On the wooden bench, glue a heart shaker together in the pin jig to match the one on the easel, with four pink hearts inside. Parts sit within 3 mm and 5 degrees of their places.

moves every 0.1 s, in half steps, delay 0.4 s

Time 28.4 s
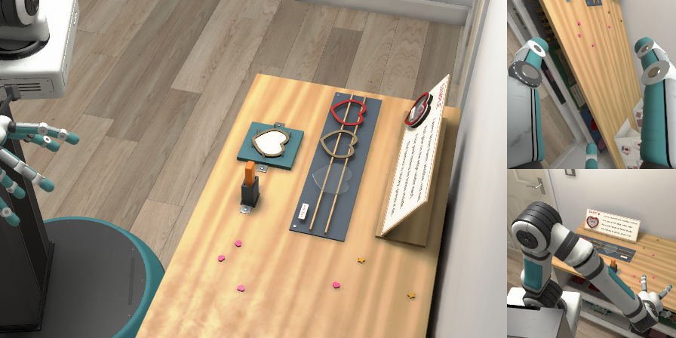C545 R406748493573568489496488401158t500410647i585472647m553573647r447573647l415472647e371632570

hold
B504497500
B514489500
R504500498 B526478500
B535471500
B537469500
B533472500
B524480500
B511491500
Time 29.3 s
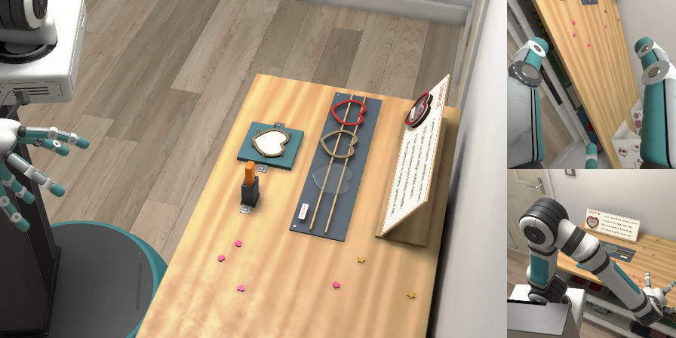C545 R413747488573567488496487401158t500410647i585472647m553573647r447573647l415472647e377632566

hold
hold
hold
hold
hold
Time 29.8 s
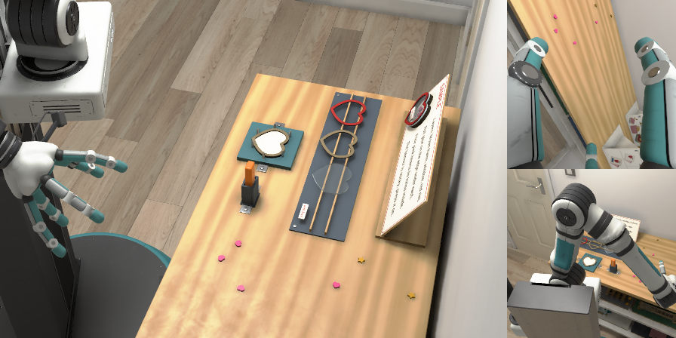C545 R428748476573568489496488401158t500410647i585472647m553573647r447573647l415472647e393632554

hold
R501500502
hold
hold
R507502505500498500500t500501500i499500500m499499500r501499500l501500500
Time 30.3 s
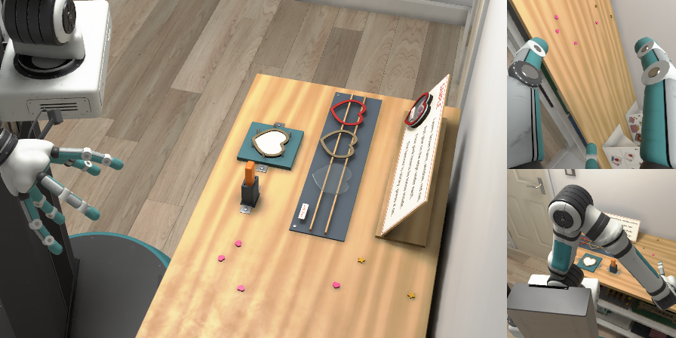C545 R427747477573568489496488401158t500410647i585472647m553573647r447573647l415472647e392632554

R515504512498494501500t500504500i496501500m497496500r503496500l504501500
R526508525496488502500t500508500i493502500m496494500r504494500l507502500
R539512537496482500500t500510500i491503500m495493500r505493500l509503500
R550516546496478500500t500510500i490503500m494492500r506492500l510503500
R558520554496474500500t500508500i490504500m494491500r506491500l510504500
R559520555496472500500t500506500i490504500m494491500r506491500l510504500
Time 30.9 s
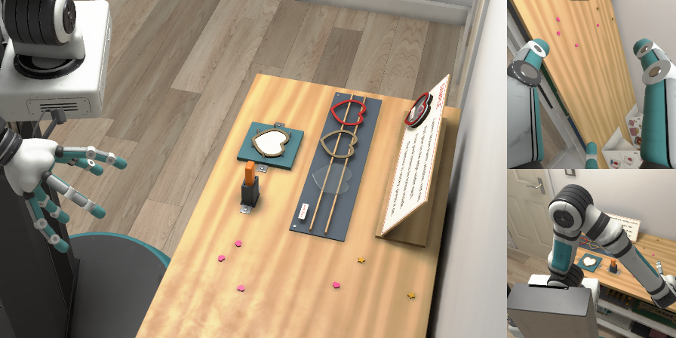C545 R429748479573568490499487401157t500413647i582473647m551570647r449570647l418473647e393632554

R559520555496472500500t500505500i490503500m494491500r506491500l510504500
R558520554495472503500t500506500i490503500m493491500r507491500l510503500
R556520553495472507500t500506500i490503500m493491500r507491500l510503500
R555518551496474513500t500508500i490503500m493491500r507491500l511503500
R553516547493476517500t500508500i489504500m494491500r506491500l511503500
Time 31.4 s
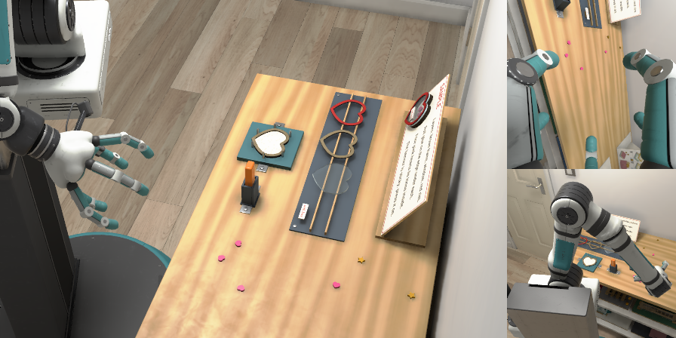C545 R444754493573568504522482404127t500427647i567478647m542557647r458557647l433478647e396632554

R549516545492476520500t500509500i489504500m493491500r507491500l511503500
R547516544491478522500t500509500i489504500m493491500r507491500l511504500
R546514542491478522500t500508500i494502500m497496500r503496500l506502500
R546514542489478523500t500509500i495501500m497496500r503496500l505502500
R545514540487480522500t500510500i496501500m498496500r502496500l504501500
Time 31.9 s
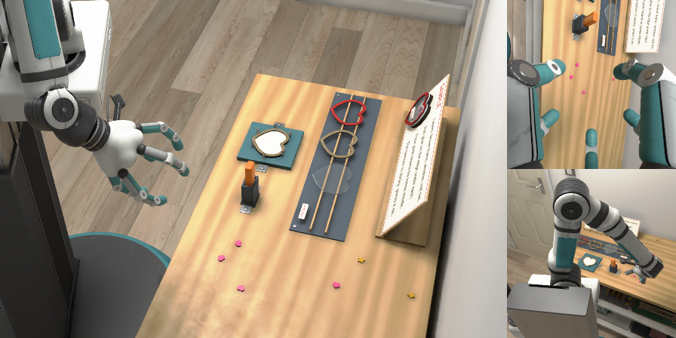C545 R459759507562576517547481414097t500438647i552483647m532543647r468543647l449483647e401632556

R545514540487480522500t500504499i498501499m499498499r501498499l502501499
R543514541487478522500t500508498i486505496m491488496r509488496l514505496
R544516543487478522500t500502500i499500500m499499500r501499500l501500500
R546518542485478523500t500501500i499500500m499499500r501499500l501500500
R547518544484478521500t500501501i505498502m503505502r497505502l495498502
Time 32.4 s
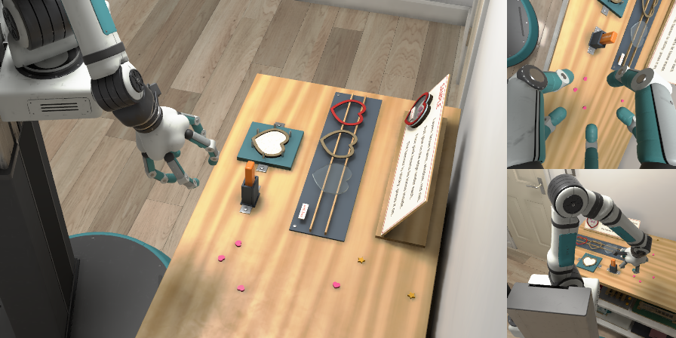C545 R471764519539590519567486428074t500453647i542486647m526536647r474536647l458486647e406631561

R547518546483478520500
R548522547485476519500
R553526552486474516500i501500500m501501500r499501500l499500500
R554528554487474513500
R548528547491476509500
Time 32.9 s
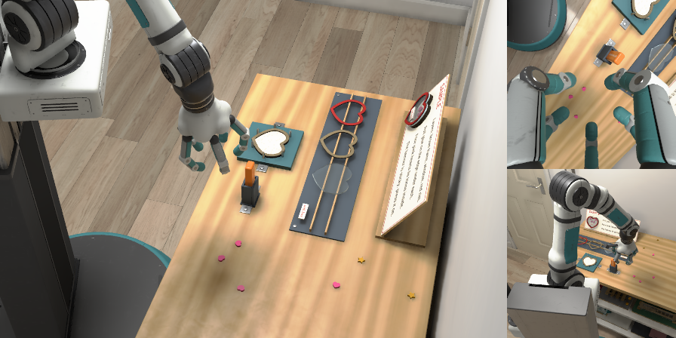C545 R483769531515598511584493445068t500456647i539487647m524533647r476533647l461487647e415633562

R539528538496478504500
R524522526499486503500
R512516514500492500500
R503508505
hold
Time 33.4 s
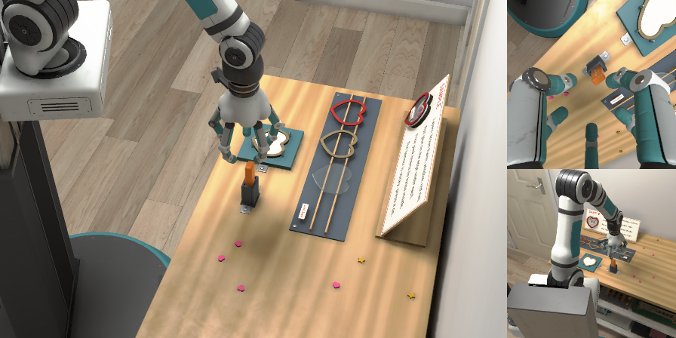C545 R497777544501600500594500467069t500457647i540487647m525535647r475535647l460487647e431637564

hold
hold
hold
hold
R496496497
hold
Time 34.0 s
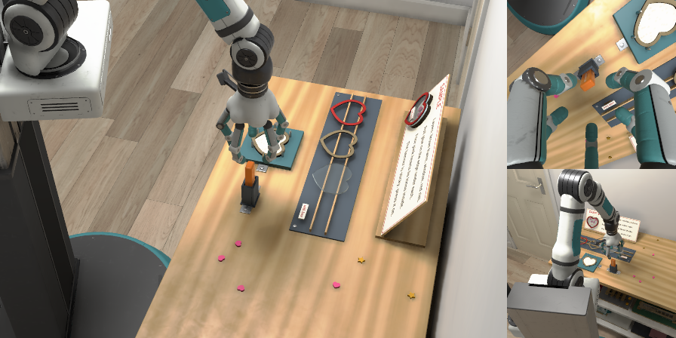C545 R500780547500600500596500473069t500457647i540487647m525535647r475535647l460487647e436640564

R497498499
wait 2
R491506500500502500500t500504500i496501500m498497500r502497500l504501500
R487514500t500506500i495502500m497495500r503495500l505502500
R488526499500502500500i495502500l505502500
R493538499t500506500i495502500m497495500r503495500l505502500
R497544499t500505500i495501500m497496500r503496500l505502500
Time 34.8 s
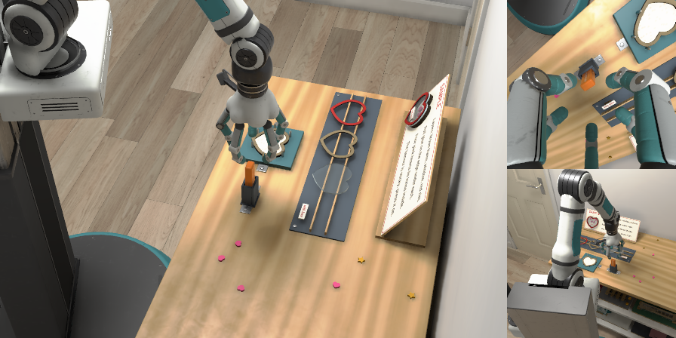C545 R499780547500600500596500472069t500457647i540487647m525535647r475535647l460487647e436640564

R497542499t500506500i495501500m496496500r504496500l505501500
R497540499t500506500i495501500m496496500r504496500l505501500
R497538499t500505500i495502500m497495500r503495500l505501500
R497534499t500505500i495502500m497495500r503495500l505502500
R498526501t500505500i495502500m497495500r503495500l505502500
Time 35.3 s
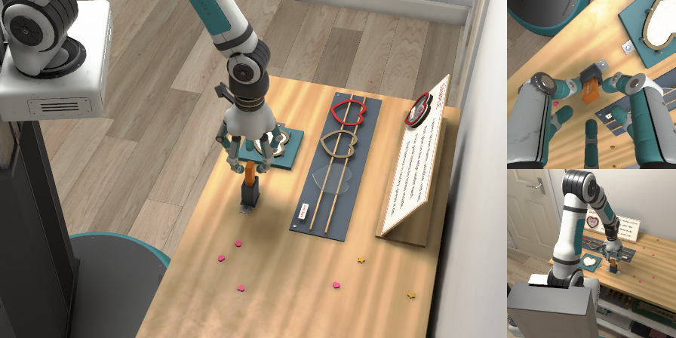C545 R498790547500600500596500471052t500467647i533489647m521528647r479528647l468490647e441643563

R500520500t500505500i494502500m496495500r504495500l506502500
R497518499t500505500i494502500m496495500r504495500l506502500
R497510499t500505500i494502500m496495500r504495500l506502500
Rt500505500i494502500m496495500r504495500l506502500
Rt500505499i494502499m496495499r504495499l506502499
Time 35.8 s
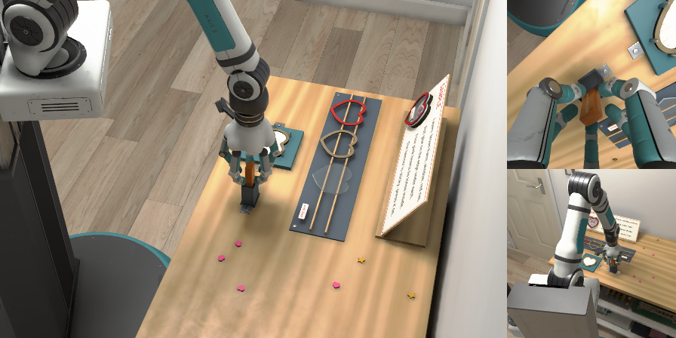C545 R498799547500600500596500471036t500475647i526492647m516521647r484521647l475492647e448648561

Rt500505500i499500499m496495499r504495499l501500499
Rt500505500i499500499m499499499r501499499l501500499
Rt500505500
Rt500505497i490504495m495492495r505492495l510504495
Rt500515490i475508484m485478484r515478484l525508484
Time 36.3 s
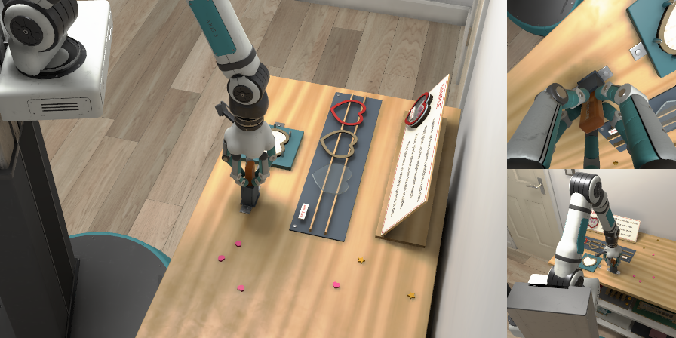C545 R498801547500600500596500471020t500483646i520494648m511515647r489515647l481494648e450650560

Rt500524482i463511472m478468471r522468471l537511472
Rt500527479i461512468m478468468r522468468l539512468
Ri462512468m480469469r520469469
R499488498m481469470r519469470
R499474498
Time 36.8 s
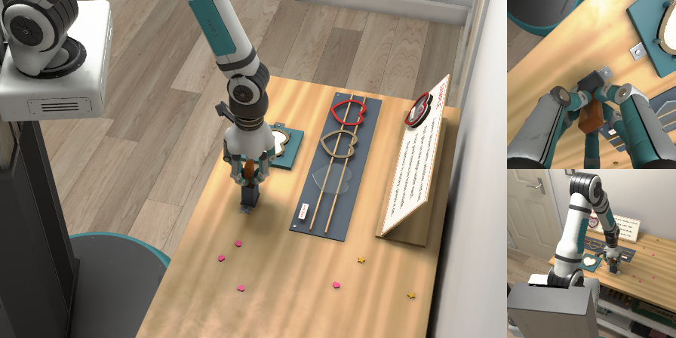C545 R498801547500600500596500471012t500486646i518494646m507512646r493512646l482494646e450650560

R498456501
R498446501
R499442503
R504444512
R521460541502500504500
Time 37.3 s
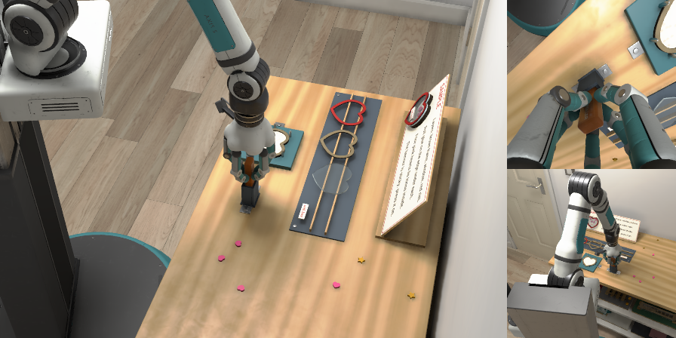C545 R498798547500600500596500471011t500487646i518495646m507512645r493512645l483495646e448648561

R536478571503500505500
R544496588504500509500
R547506593505500511500m482468470r518469470l538511468
R548514592505500511500
R546520591504500509500
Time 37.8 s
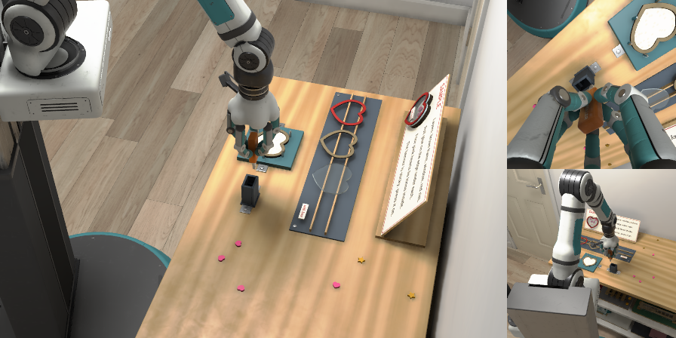C545 R501785553499600501596501471011t500487646i518495646m507512645r493512645l483495646e440642565

R538526580501500506500
R531528565t500527479i462511469m483468471r517468471
R521526541
R509520518
R502510504
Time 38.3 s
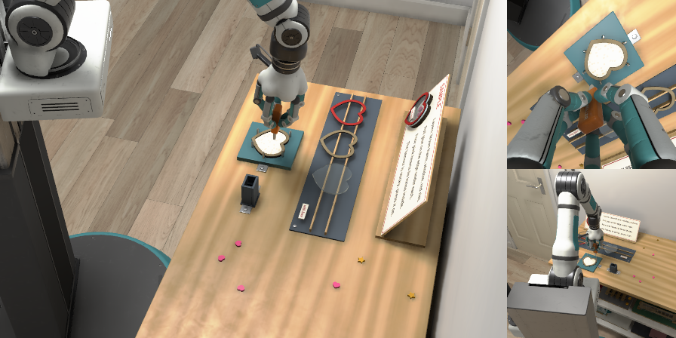C545 R514788579489599503595511471011t500487646i518495646m507512645r493512645l483495646e451649575

hold
hold
R498500496502500504500
R500502496504500507500
R500512496503500505500i462511468m484468472r516468472
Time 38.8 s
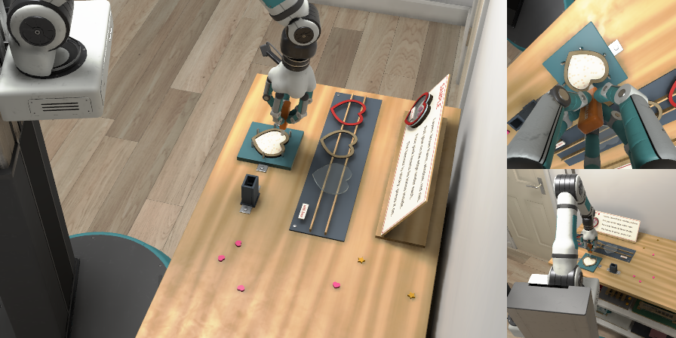C545 R518794587489599503595512471011t500487646i518495646m507512645r493512645l483495646e458655580

R500520496
R498522496501500502500
R497520499
R499516498
R499510498
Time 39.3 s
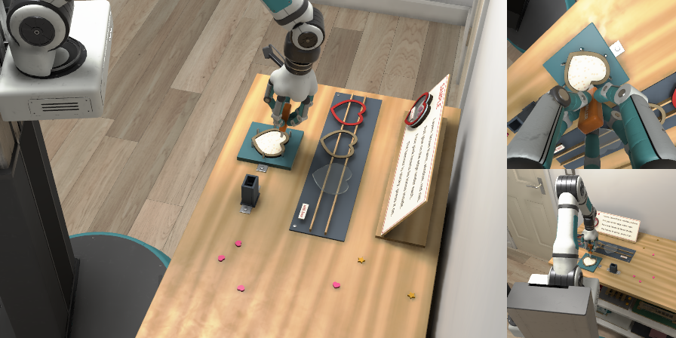C545 R518796586485599505595516471011t500487646i518494646m507512645r493512645l483494646e460657579

hold
Rt500528478m485469472r515469472l539511467
hold
hold
R507502505499500498500
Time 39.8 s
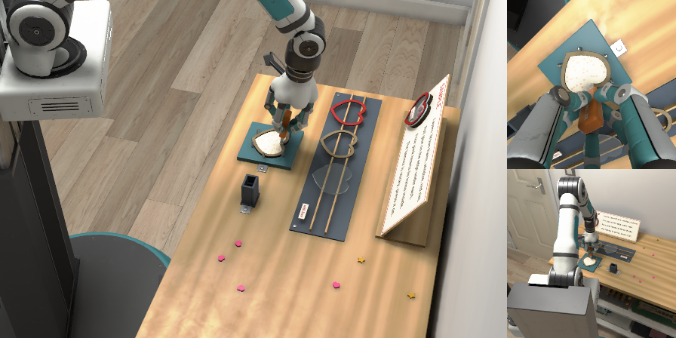C545 R518800586484599505594516471011t500486646i518494646m507511645r493512645l483494646e463660579

R517500516
R519500524r514469473
R513500527
R503500528
R492500529i461511467m486468473
R482500527
R477500525
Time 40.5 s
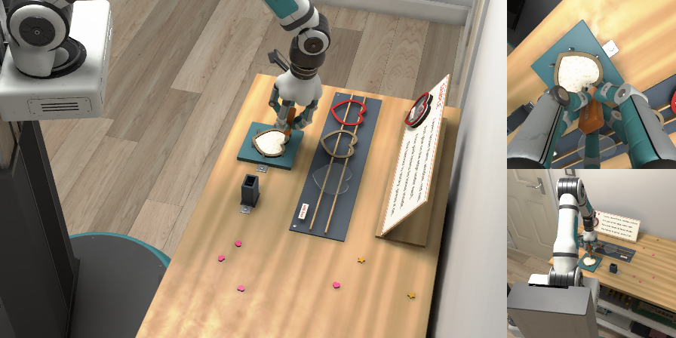C545 R521800589485599505594516471011t500486645i518494646m507512645r493511645l483494646e464661581

R471500519
R469500513
R468500507
R467500501m487468474r513469474
R465500493
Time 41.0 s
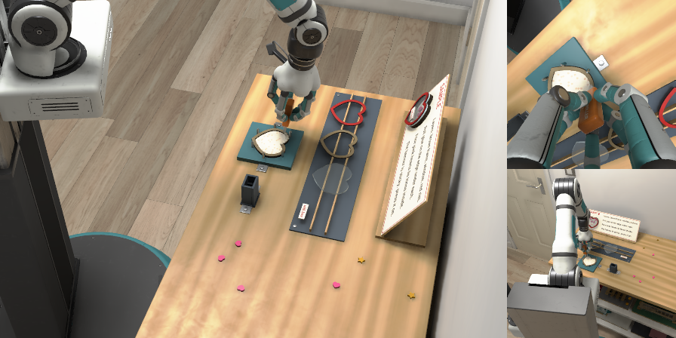C545 R520800597485599504595515471011t500486645i518494646m507511645r493511645l483494646e463661585

R467500488
R469500482
R470500481
R472500480
R473500478
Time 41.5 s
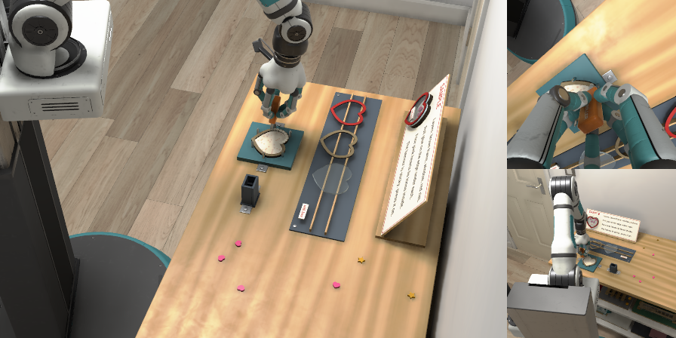C545 R512800598485599505595515471011t500486645i518494646m507511645r493511645l483494646e459657585

R475500477
R479498477r512468475
R489492483
R504486489
R530486489
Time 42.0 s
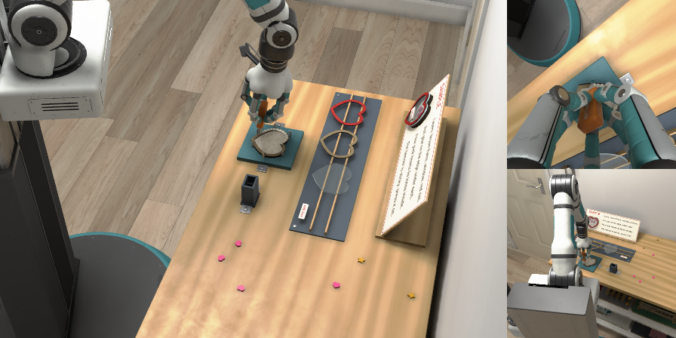C545 R504800594485599505595515471011t500486645i518494646m507511645r493511645l483494646e456654583

R556490483
R565498478t500529477m488469474l539511466
R559506479
R538510487
R518510491
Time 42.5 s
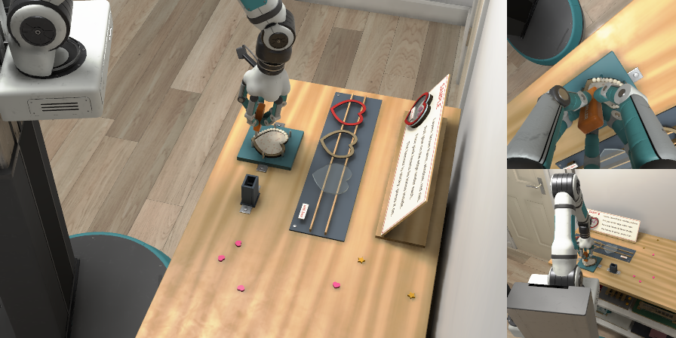C545 R505798590485599505595515471011t500486645i518494646m507511645r493511645l483494646e456653581

R510506484
R509500473
R502500468i461511466m489469475r511469475
R495500467
R486500471
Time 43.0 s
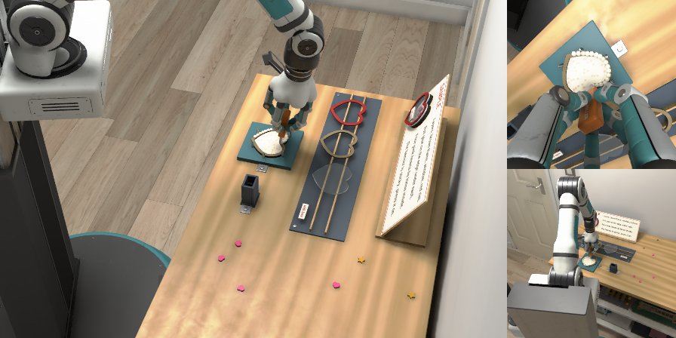C545 R518800586485599505594516471011t500486645i518494646m507511645r493511646l483494646e462659579

R477500476
R469500482
R468500489i461510468l540510466
R467500496
R467500501
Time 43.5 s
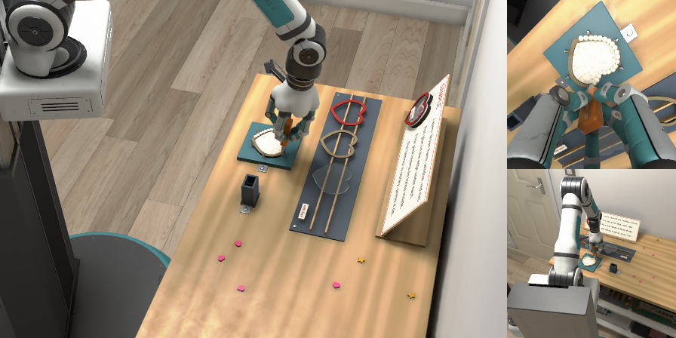C545 R518800579485599505595516471011t500486645i518494646m507511645r493511645l483494646e462659575

R469500509m490469476r510469476l539510468
R470500515
R474500520l539510467
R479500524
R482500527
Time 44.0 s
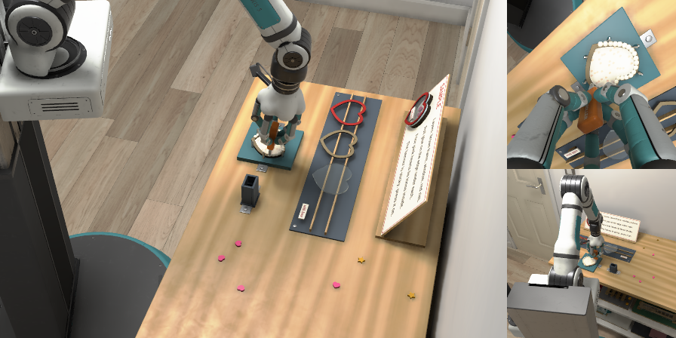C545 R510800576485599505595515471011t500486645i518494646m507511645r493511645l483494646e459656574

R485500528
R487500527
R489500528
R490500530i461510466r509469476
R492500529
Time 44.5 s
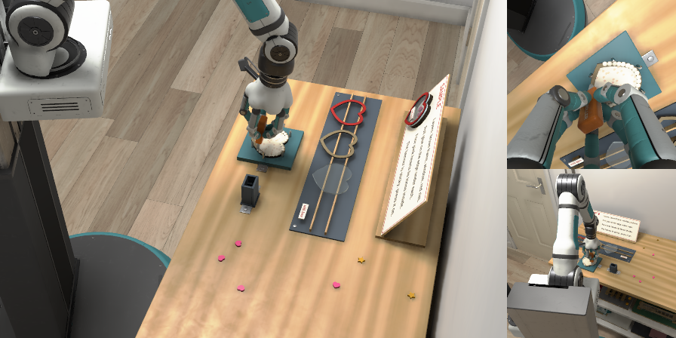C545 R504800582485599504595515471011t500486645i518494646m507511645r493511645l483494646e456653577

hold
R500500504
R500500500i461510468m491469477r509469477
hold
R499498498
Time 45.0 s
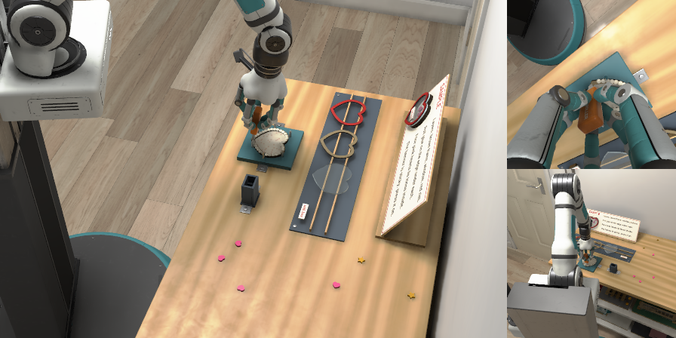C545 R502800590485599504595515471011t500486645i518494646m507511645r493511645l483494646e455653581

R499490498
R497476495
R497458481
R496448462502500499500
R493452432
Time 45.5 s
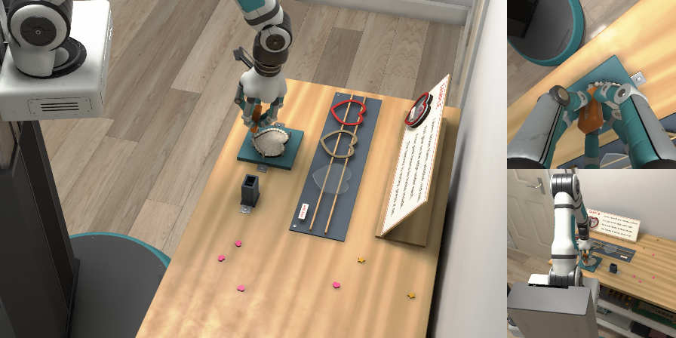C545 R502800591485599504595516471011t500486645i518494646m507511645r493511645l483494646e455653582

R491460411503500496500
R491468402501500493500
R489476398497500490500
R489482398492498488500
R490490400490498489500t500530476i461510467m492469477r508469477
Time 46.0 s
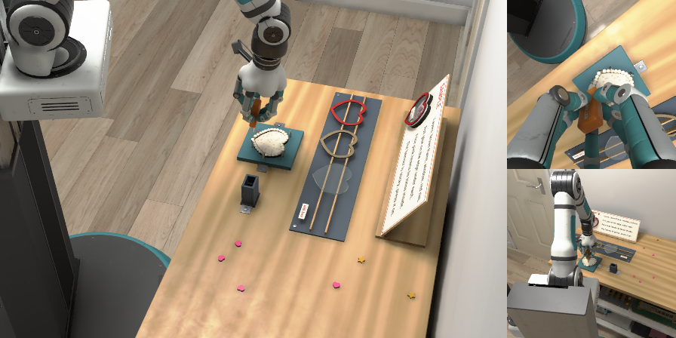C545 R501790583486599505595515471011t500486645i518494646m507511645r493511645l483494646e448647577

R493508414494500492500
R492526435496500496500
R495536464
R499536489
R498530501
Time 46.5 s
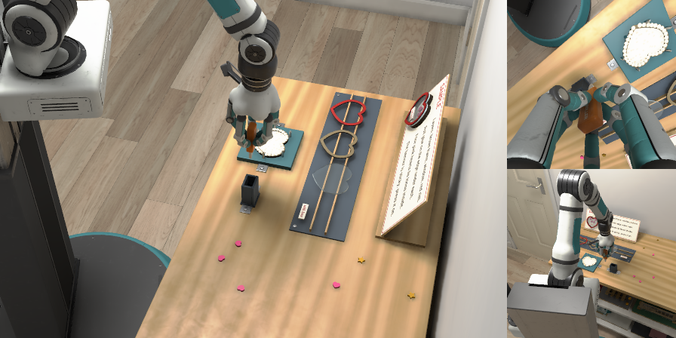C545 R499784555495600503596506472011t500486645i518494646m507511645r493511645l483494646e440642566

R496520502
R497510499
hold
Rm493469478r507469478
hold
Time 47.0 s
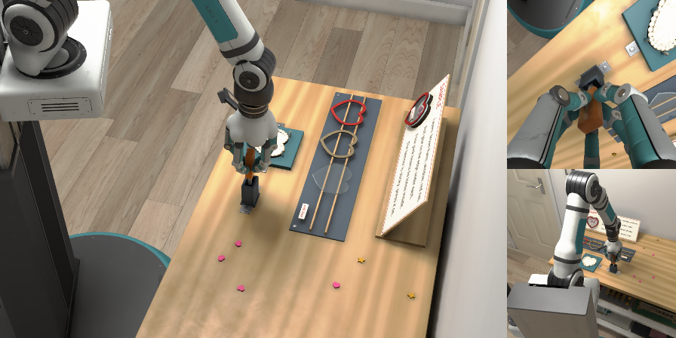C545 R498793546496600501596504472011t500486645i518494646m507511645r493511645l483494646e445646561

hold
R498502501499500498500
R498504501496500497500
R496508502
R496508502497500499500
R498508501
R499508498
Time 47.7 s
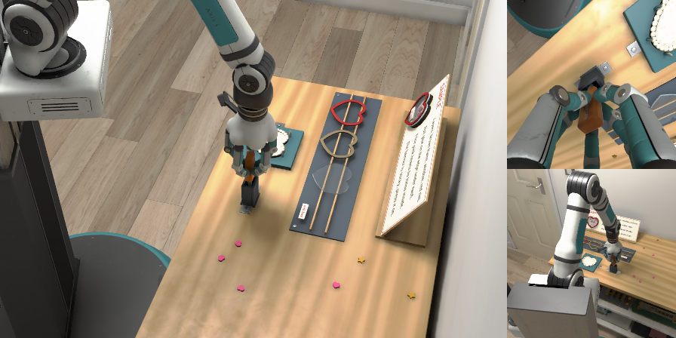C545 R498795546497600500596503472011t500486645i518494646m508511645r493511646l483494646e446647561

R499510498
R497510499
R498508501
R498508501
R497508499
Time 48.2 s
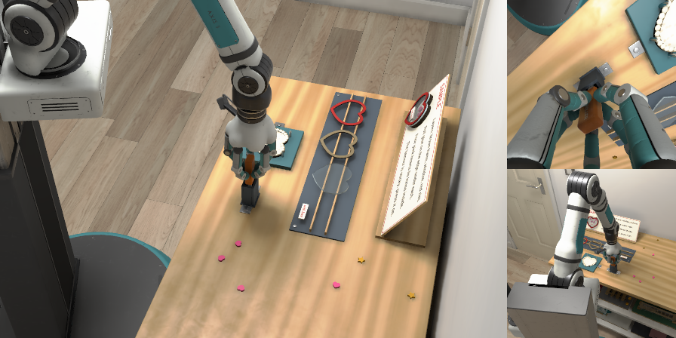C545 R498797546498600498596502472011t500486645i518494646m508511645r493511646l483494646e448648561

R499508498t500530475i461509468m494469479r506469479l540509467
R499508498
R497508499
hold
hold
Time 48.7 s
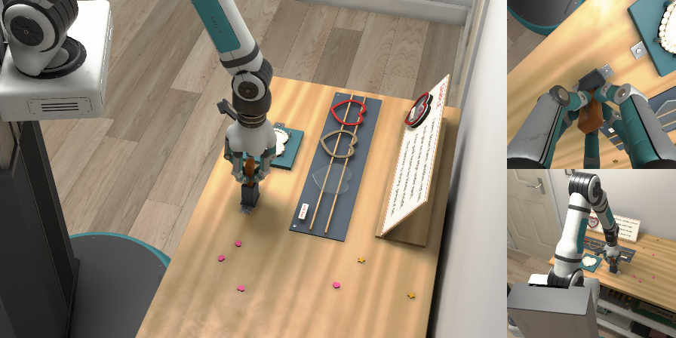C545 R498800546498600498596502472011t500486645i518494646m508511645r493511646l483494646e450649561

Rt500515488i477505484m499488492r500488492l524505484
Rt500489499i507498500m504506500r496506500l493498500
Rt500486500i516495505l484495505
Rt500486501i516495506m505506500r495506500l484495506
Rt500479503i517495504m505506499r495506499l483495504
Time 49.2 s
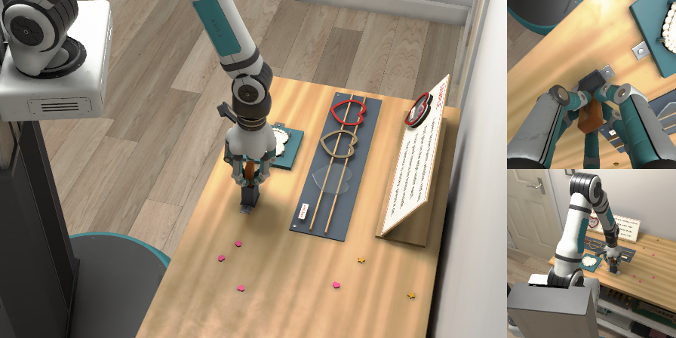C545 R498802546498600498596502472011t500486645i518494646m508511646r492511646l483494646e451650560

Rt500476503i517495503m505506499r495506499l483495503
Rt500475502i518495502m506507500r494508500l482495502
Rt500475500i518494501m507509502r493510502l482495501
Rt500482499i518494500m507510502r492511502l482494500
Rt500489499i518494499m507511502r492511502l482494499
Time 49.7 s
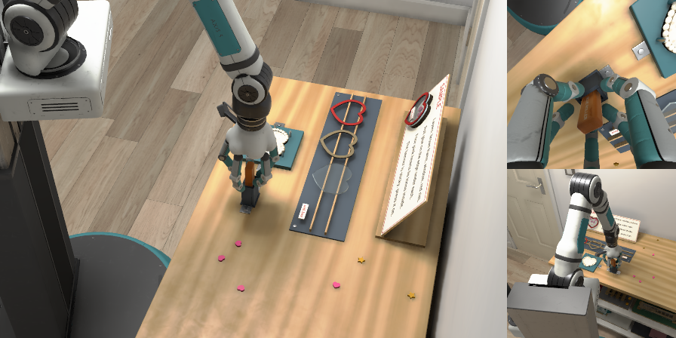C545 R498802546498600498596502472034t500468646i534489651m512517644r488517644l466488651e451650560

Ri518494497m505508501r492511501l482494497
Ri518494497r492511501l482494497
Ri518494495r494509500l482494495
R498488501i517495494l483494494
R500476500i517495493l483495493
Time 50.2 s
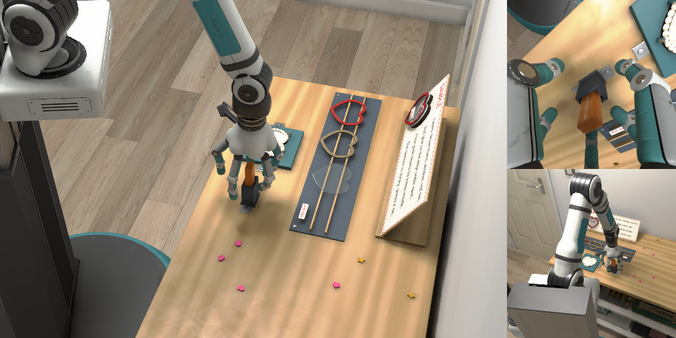C545 R498802546498600498596502472078t500434647i561480653m522530646r478531646l439480653e451650560

R507458501500498500500i517495492r499501500l483495492
R521444505500494500500i515495491l485495491
R547446514500490500500i512496492l489496492
R575458520500484500500i510496492l490497492
R589478529500480500500i510496491l489497491
